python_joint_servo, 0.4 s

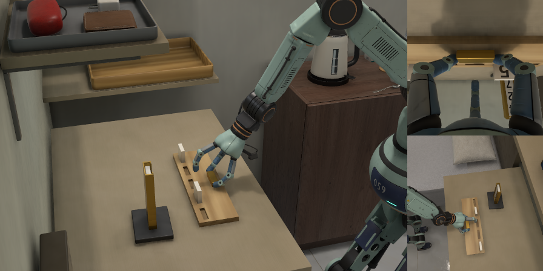R joints 25 34 112 -46 -16 -24, 540 -230 865, 60 -12 -79, 56 77 31, 68, tips 0 -43 147, 38 23 147, -34 20 146. Torso joints 262. Camera 1110 960 1729, -37 -79 -49, -90 43 -1
arm.servo_j([0.444, 0.600, 1.955, -0.802, -0.279, -0.415])
arm.gripper.move(0.068)
arm.move_thumb(0.000, -0.043, 0.147)
arm.move_index(0.038, 0.023, 0.147)
arm.move_middle(-0.034, 0.020, 0.146)
torso.move(0.262)

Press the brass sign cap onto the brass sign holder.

arm.servo_j([0.445, 0.558, 1.958, -0.909, -0.255, -0.304])
arm.gripper.move(0.003)
arm.move_thumb(0.000, -0.012, 0.137)
arm.move_index(0.005, 0.000, 0.134)
arm.move_middle(-0.005, 0.003, 0.135)
